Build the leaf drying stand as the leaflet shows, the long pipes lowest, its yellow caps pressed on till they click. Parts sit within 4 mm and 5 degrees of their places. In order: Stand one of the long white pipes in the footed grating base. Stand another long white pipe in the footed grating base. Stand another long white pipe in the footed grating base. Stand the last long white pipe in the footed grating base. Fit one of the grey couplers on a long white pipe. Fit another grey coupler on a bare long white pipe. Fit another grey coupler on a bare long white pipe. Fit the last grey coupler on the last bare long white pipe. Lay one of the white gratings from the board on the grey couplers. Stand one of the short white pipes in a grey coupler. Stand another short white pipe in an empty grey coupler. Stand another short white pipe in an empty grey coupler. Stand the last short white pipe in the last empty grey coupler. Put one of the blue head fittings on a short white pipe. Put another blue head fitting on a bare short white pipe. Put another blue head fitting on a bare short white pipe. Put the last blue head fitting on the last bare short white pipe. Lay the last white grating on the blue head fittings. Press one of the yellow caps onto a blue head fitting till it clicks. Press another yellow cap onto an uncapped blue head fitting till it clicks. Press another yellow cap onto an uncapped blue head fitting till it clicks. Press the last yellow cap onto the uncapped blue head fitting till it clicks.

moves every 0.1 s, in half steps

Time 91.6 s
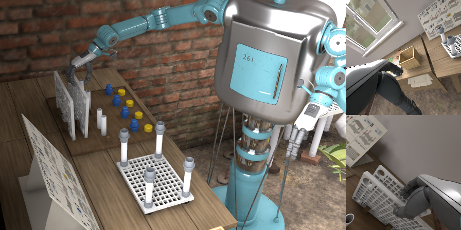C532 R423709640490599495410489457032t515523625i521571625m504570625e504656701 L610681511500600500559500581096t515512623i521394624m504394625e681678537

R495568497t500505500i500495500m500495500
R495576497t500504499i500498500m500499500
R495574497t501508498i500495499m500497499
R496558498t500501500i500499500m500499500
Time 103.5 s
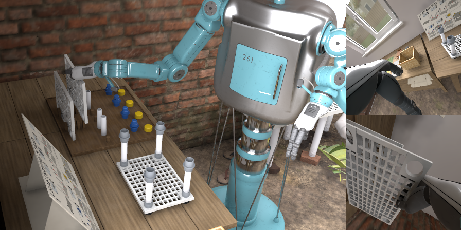C532 R419696638452533581413497450000t517539624i521550624m506556625e519692654 L610681511500600500559500581096t515512623i521394624m504394625e681678537

R502524501
R502514501
R500506500
hold
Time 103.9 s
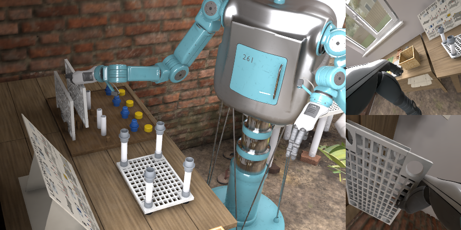C532 R419700638452533581414497450000t517539624i521550624m506556625e520693655 L610681511500600500559500581096t515512623i521394624m504394625e681678537

hold
hold
R500498500
R496500498
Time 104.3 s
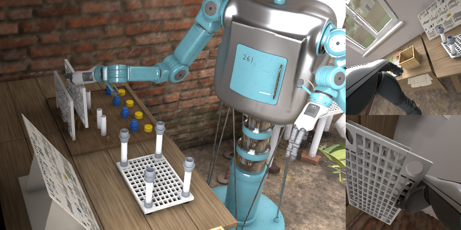C532 R419701638452533581414497450000t517539624i521550624m506556625e520693655 L610681511500600500559500581096t515512623i521394624m504394625e681678537

R493502496
R495502497
R496504498
R501506498
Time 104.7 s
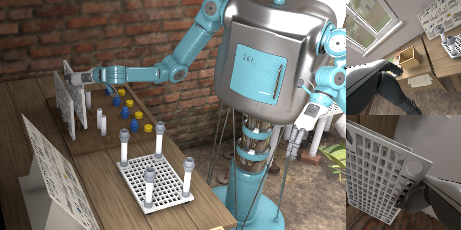C532 R418702638452533581413497450000t517539624i521550624m506556625e519692654 L610681511500600500559500581096t515512623i521394624m504394625e681678537

R501508498
R501510498
R500510500
R500510500
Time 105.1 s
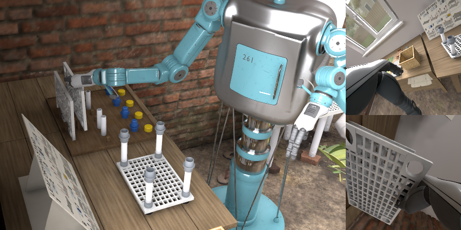C532 R418704638452533581414497450000t517539624i521550624m506556625e519692654 L610681511500600500559500581096t515512623i521394624m504394625e681678537

R502510501
R503510499
R503510499
R502510501
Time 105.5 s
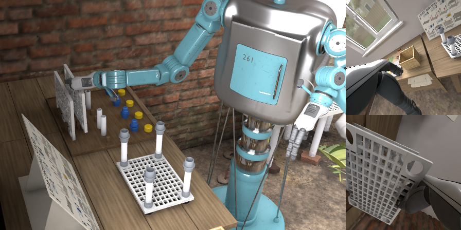C532 R418706638452533581413497450000t517539624i521550624m506556625e520693654 L610681511500600500559500581096t515512623i521394624m504394625e681678537

R502510501
R502510501i499498499m499489494
R502510501
R504510502
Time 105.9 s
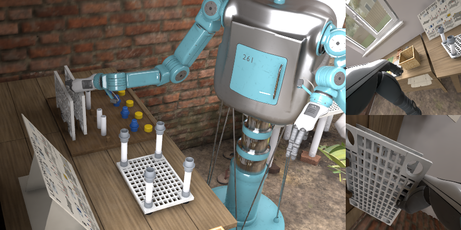C532 R418709638452533581414497450000t516539624i520550624m504556625e520693654 L610681511500600500559500581096t515512623i521394624m504394625e681678537

R504510500
R504510500
R502510501
R502510501
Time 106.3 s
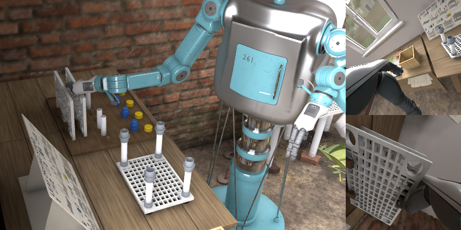C532 R419711638452533581413497450000t516539624i520550624m504556625e521693654 L610681511500600500559500581096t515512623i521394624m504394625e681678537

R502510501
R500510500
R500506500
hold
R500498500
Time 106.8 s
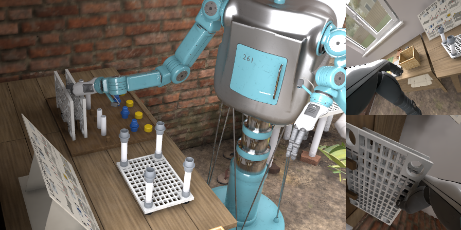C532 R419713638452533581414496450000t516539624i520550624m504556625e521693654 L610681511500600500559500581096t515512623i521394624m504394625e681678537

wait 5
Rt495512495
R502500501t497506498i500499500m501495498
Rt500499500i500501500m500501500
hold
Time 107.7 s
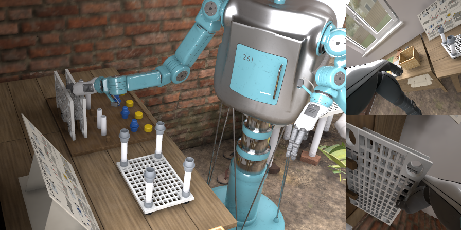C532 R419713638452533581414496450001t517538624i520551624m504557625e521693654 L610681511500600500559500581096t515512623i521394624m504394625e681678537

Rt499498500i500502500m500501500
Rt499498500i500503500m500502500
Rt499496500i500504500m500503500
Rt498489500i500514501m500509500
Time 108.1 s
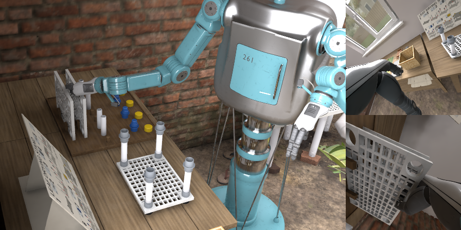C532 R419713638452533581413497450008t517534624i520555624m504560625e521693654 L610681511500600500559500581096t515512623i521394624m504394625e681678537

Rt498486500i500515501m500509500
Rt499492500i501511501
hold
Rt500501500
hold
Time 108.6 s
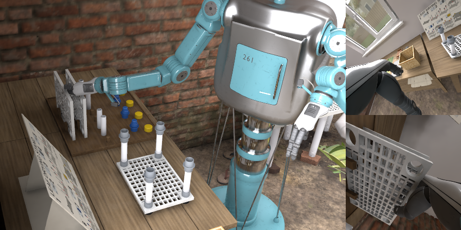C532 R419713638452533581413497450028t515525624i521568625m504568625e521693654 L610681511500600500559500581096t515512623i521394624m504394625e681678537

R500498500498500499500
R500492500496500498500
R499486502489500494500
R498484504479500489500
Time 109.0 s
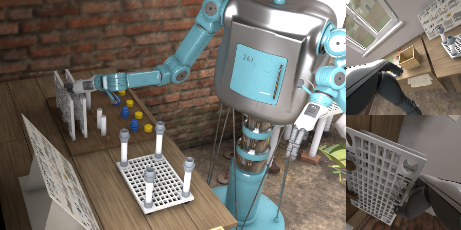C532 R419711638453540579413496450028t515525624i521568625m504568625e521693654 L610681511500600500559500581096t515512623i521394624m504394625e681678537

R496482503466500482500
R496480503456502477500
R498478504451502474500
R497480505447502472500
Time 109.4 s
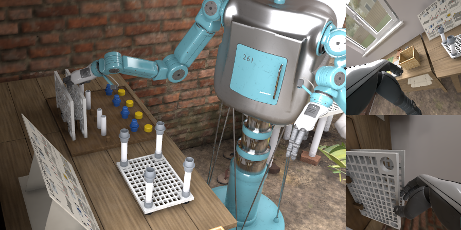C532 R419708638463570561412495452028t515525624i521568625m504568625e519692654 L610681511500600500559500581096t515512623i521394624m504394625e681678537

R496482507447502472500
R496484507448502470500
R497486505448500470500
R496488507447500472500
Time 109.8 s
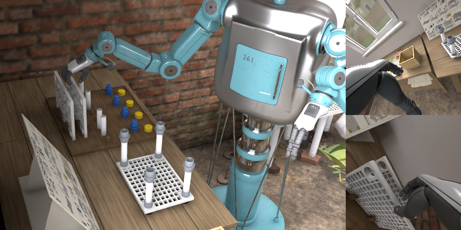C532 R419706639481594529411496455028t515525624i521568625m504568625e513689654 L610681511500600500559500581096t515512623i521394624m504394625e681678537

R497490505451502474500
R498492504458502478500
R500496504468502483500
R501498503479500489500
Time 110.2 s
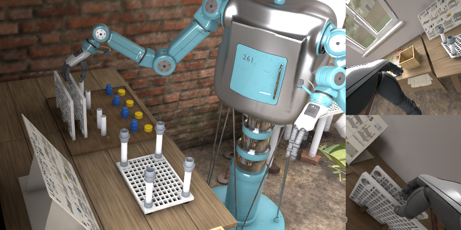C532 R419705638495600501410496457028t515525624i521568625m504568625e508685654 L610681511500600500559500581096t515512623i521394624m504394625e681678537

R500498500489500494500
R500500500
hold
hold
R502510501t500503500i500497500m500497500
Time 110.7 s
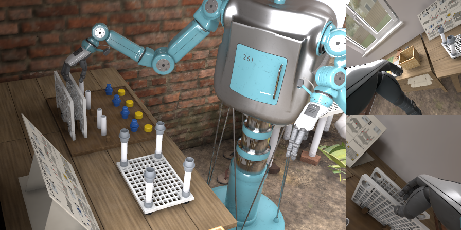C532 R419705638496600499410496457028t515525624i521568625m504568625e508684654 L610681511500600500559500581096t515512623i521394624m504394625e681678537

R502524501i500499500m500499500
R502540501t500506499i500496499m500497499
R500552500t500499500i499500500m500499500
R500562500t500502500i500498500m500498500
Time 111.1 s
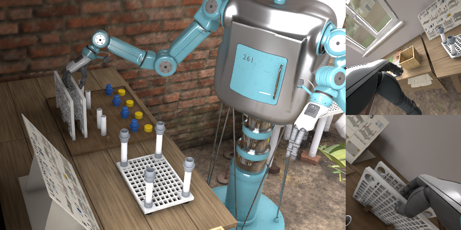C532 R420714639496600499410496457022t515529624i521566625m504565625e510686654 L610681511500600500559500581096t515512623i521394624m504394625e681678537

R500564500t500499501i500500501m500500501
R500562500t500502500i500499500m500499500
R500558500t500499500i500501500m500501500
R502544501
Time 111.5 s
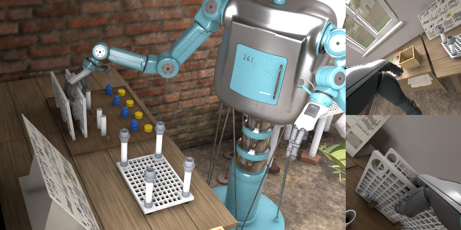C532 R420727639497600499410496457021t515529624i521565625m504565625e512688654 L610681511500600500559500581096t515512623i521394624m504394625e681678537

R502530501
R500514500
R500506500
Ri500499500
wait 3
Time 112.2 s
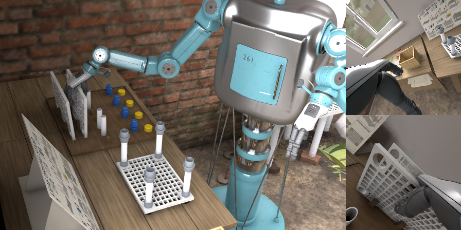C532 R420729639496600499410496457022t515528624i521565625m504566625e513689655 L610681511500600500559500581096t515512623i521394624m504394625e681678537

hold
R499500497
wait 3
Rt500504500i500495500m500495500
hold
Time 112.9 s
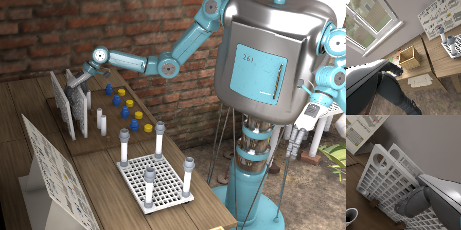C532 R420729638496600499410496457020t515529624i521564625m504565625e513688654 L610681511500600500559500581096t515512623i521394624m504394625e681678537

Rt500504500i500495500m500494500
Rt500503500i500495500m500494500
Rt500503500i500495500m500494500
Rt500503500i500495500m500494500
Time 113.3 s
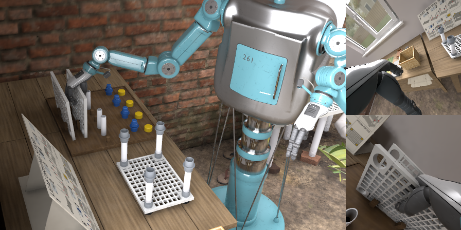C532 R420729638496600499410496457008t515534624i521557626m504557626e513688654 L610681511500600500559500581096t515512623i521394624m504394625e681678537

Rt500504500i500495500m500494500
Ri500495500
Rt500502499i500498499m500499499
Rt500506498i500497498m501498498
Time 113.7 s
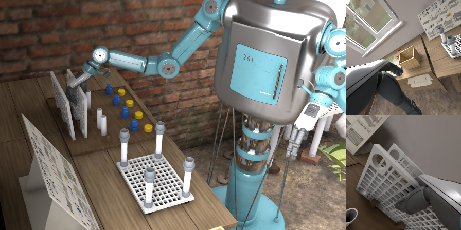C532 R420729638496600499410496457003t515534625i521553626m504553626e513688654 L610681511500600500559500581096t515512623i521394624m504394625e681678537

Rt501511496i499495497m501497497
hold
R502492501i499494498m500496498
R502478501
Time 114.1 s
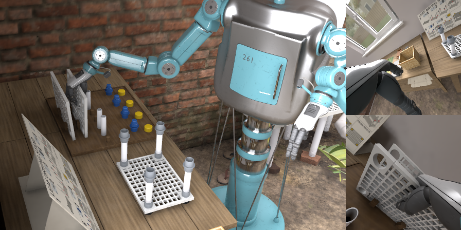C532 R420729638496600499410496457002t515536624i521553625m504553625e513689654 L610681511500600500559500581096t515512623i521394624m504394625e681678537

R500452500i500494498
R500422500
R503400499502496501500e482488495
R506396497507488504500
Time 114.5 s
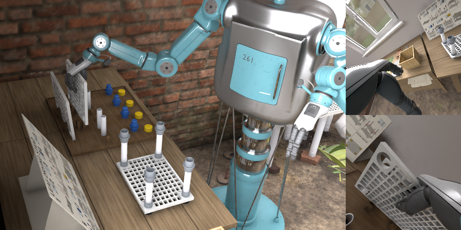C532 R420712638495600500411496455002t515536624i521553625m504553625e511687654 L610681511500600500559500581096t515512623i521394624m504394625e681678536

R521400486515478510500
R543406471524464515500
R565420455531454519500
R581438441535446523500
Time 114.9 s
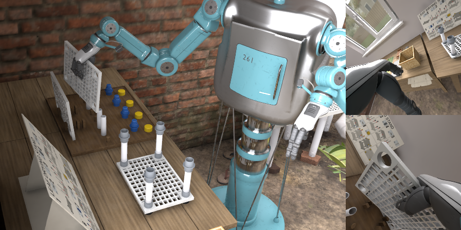C532 R430694632481597515427496432001t515536624i521553625m504553625e511687657 L610681511500600500559500581096t515512623i521394624m504394625e681678536

R591458435537444524500
R592474433537442524500
R589484434539442525500e525512520
R585490434541444526500
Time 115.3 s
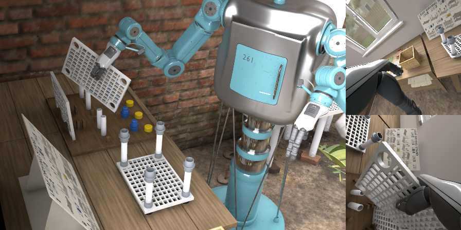C532 R447688618455585528460509409001t516536624i521553625m504553625e516690661 L610681511500600500559500581096t515512623i521394624m504394625e681678536

R582494435540444528500
R578496435540444528500
R573500435539444530500
R570500433539446530500
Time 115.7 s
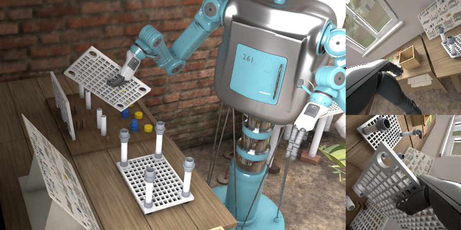C532 R462687604427564526494532405001t516536624i521553625m504553625e517690666 L610681511500600500559500581096t515512623i521394624m504394625e681678537

R568502432540446530500e482492491
R563504432540446530500
R562508431540448530500
R562508431540448532500
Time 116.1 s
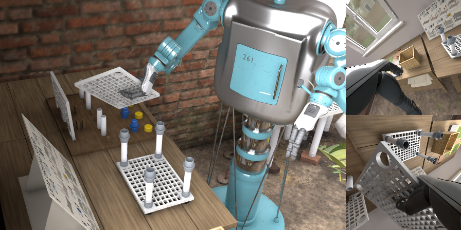C532 R475687589408539510517560422001t516536624i521553625m504553625e512687662 L610681511500600500559500581096t515512623i521394624m504394625e681678537

R562510429540448532500
R563512427540450532500
R566516426540450535500
R567518425540450535500
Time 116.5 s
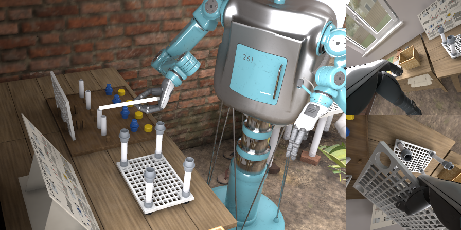C532 R488690572403516483522585452001t515536624i521553625m504554625e509686652 L610681511500600500559500581096t515512623i521394624m504394625e681678537

R571526422540452535500
R573536418539452534500
R566548426536458530500
R551558443530466525500
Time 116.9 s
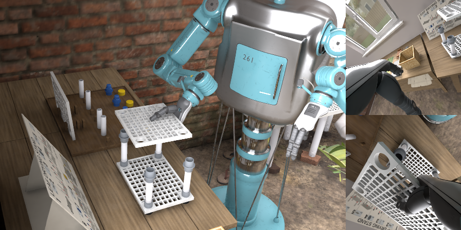C532 R502698554411502455510598484002t515537623i521553625m504554625e512686639 L610681511500600500559500581096t515512623i521394624m504394625e681678537

R533556463520476517500
R516544483510488507500
R505528496502496501500t503509498
R500512500
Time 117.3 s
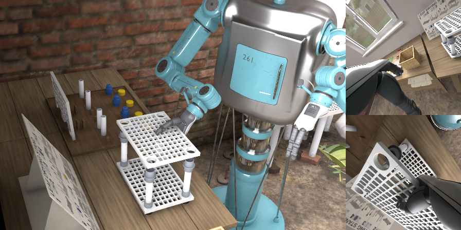C532 R506706551415500448505599492002t515537624i521553625m504554626e514687636 L610681511500600500559500581096t515512623i521394624m504394625e681678537

R500502500
hold
hold
R500500500
R500502500
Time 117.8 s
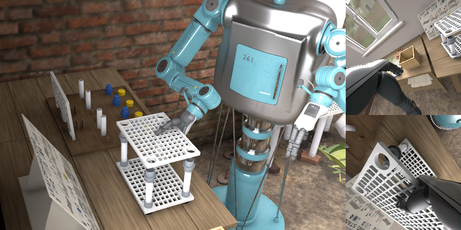C532 R506706551415501448506599491002t515537624i521553625m504554626e514687636 L610681511500600500559500581096t515512623i521394624m504394625e681678537

R500504500502500501500
R502508501
R502510501503502504500
R499512502
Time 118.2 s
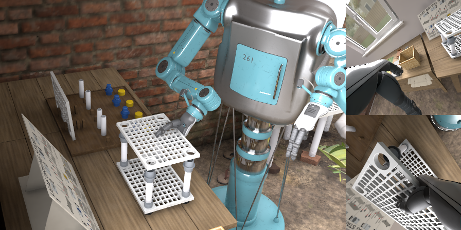C532 R506708551414500448505600493002t515537624i521553625m504554626e515687636 L610681511500600500559500581096t515512623i521394624m504394625e681678537

R499512502
R500510500502500501500
R502506501
hold
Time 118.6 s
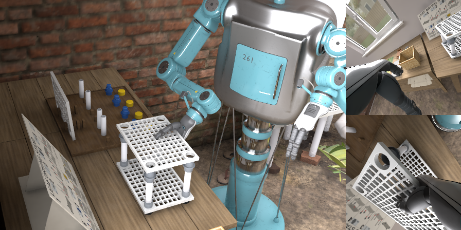C532 R506710551414500449504600494002t515537624i521553625m504554626e516687636 L610681511500600500559500581096t515512623i521394624m504394625e681678537

R500502500
hold
hold
hold
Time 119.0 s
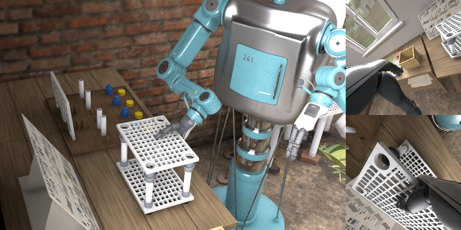C532 R505711551414500449504600494002t515537624i521553625m504554626e516688636 L610681511500600500559500581096t515512623i521394624m504394625e681678537

hold
R500502500
R500504500
R502508501
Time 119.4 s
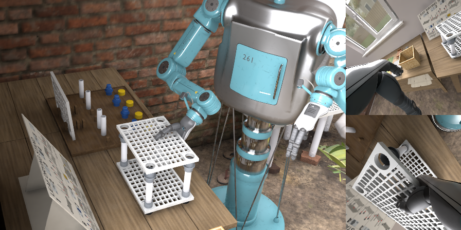C532 R505711551414500449504600494002t515537624i521553625m504554626e516688636 L610681511500600500559500581096t515512623i521394624m504394625e681678537

R502508501
R500510500t504509497m500494498
R500510500
R500510500
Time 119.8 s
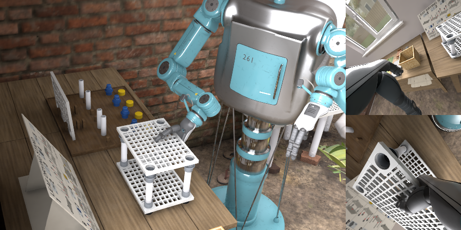C532 R506714551414500449504600494001t516537624i521553625m504554626e516688636 L610681511500600500559500581096t515512623i521394624m504394625e681678537

R500508500
R500508500
R500508500
R500508500
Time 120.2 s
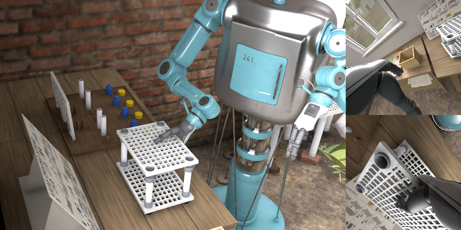C532 R506716551414500449504600494001t516537624i521553625m504554626e517688637 L610681511500600500559500581096t515512623i521394624m504394625e681678537

R500510500
R500510500
R502506501
R502504501
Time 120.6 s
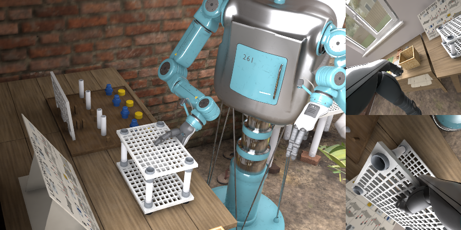C532 R506717551414500449504600494002t516536624i521552625m504553626e517689637 L610681511500600500559500581096t515512623i521394624m504394625e681678537

hold
R500498500t502510497i500496499
hold
hold
hold
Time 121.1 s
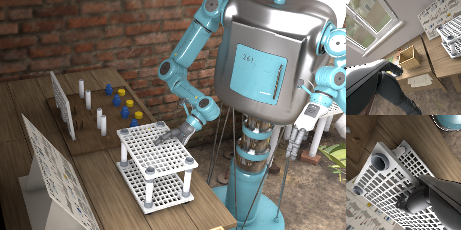C532 R506717551414500449504600494002t516536624i521552625m504553626e517689637 L610681511500600500559500581096t515512623i521394624m504394625e681678537

hold
R500500500
Rt502508497i499497498m501496498
Rt501503499i500499499m500499499
R502500501t500499500i500501500m500501500
Rt500499500
Rt500498500i500502500m500502500
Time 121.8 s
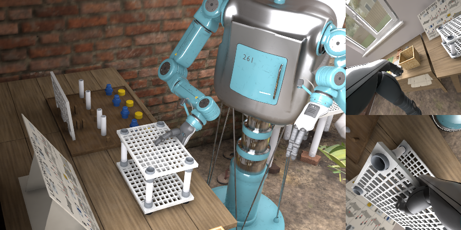C532 R506717551414500449504600494005t515534624i521554625m504555626e517689637 L610681511500600500559500581096t515512623i521394624m504394625e681678537

R502500501t500498500i500503500m500502500
Rt500495500i500506500m500506500
Rt500490500i500513500m500512499
R501500503t500486500i500516500m500516499
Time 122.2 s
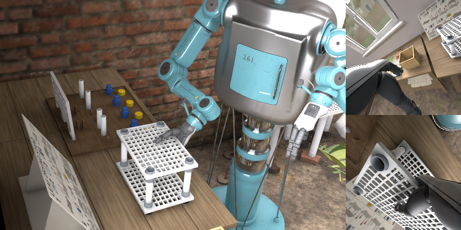C532 R506717551414500449504600494022t515527624i521563625m504564625e517689637 L610681511500600500559500581096t515512623i521394624m504394625e681678537

R511500508i500514500m500513500
R524500515505498496500t500495500
R546498524515498485500
R563494535524498472500
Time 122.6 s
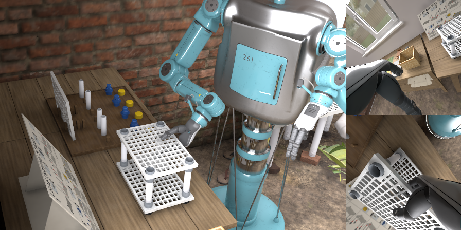C532 R513717555415510448511599501040t515519624i521574625m504574626e518690638 L610681511500600500559500581096t515512623i521394624m504394625e681678537

R579492544530498464500
R582492546532498465500
R567498549520506475500
R542504554503516486500
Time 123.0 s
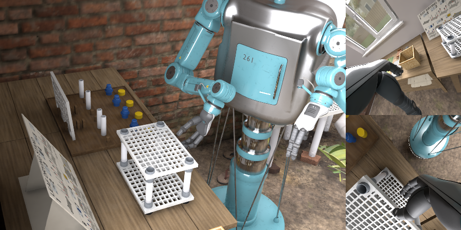C532 R528718565420536453533593516040t515519624i521574625m504574626e524692637 L610681511500600500559500581096t515512623i521394624m504394625e681678537

R509512573491532491500
R479516591485544490500
R457518599480554487500
R442518601475562487500
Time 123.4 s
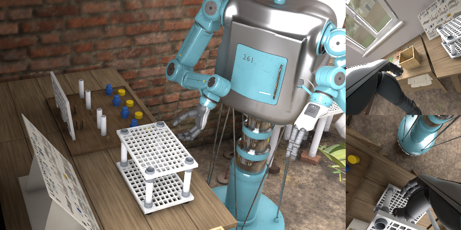C532 R523721585411539477542590492040t515519624i521574625m504574626e525695652 L610681511500600500559500581096t515512623i521394624m504394625e681678537

R432516598473568488500
R428514593472570489500
R425510590472572489500
R424506584469574490500e506478582
